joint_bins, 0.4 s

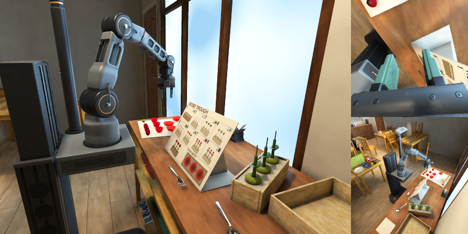R joints -32 15 105 2 57 137, 425 235 286, 2 5 -100, 96 -29 0, 43. Torso joints 577. Base. Camera 59 -864 500, 34 89 -28, 93 -36 0

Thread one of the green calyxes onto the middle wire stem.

84 176 96 114 124 122 116 128 128 128 128
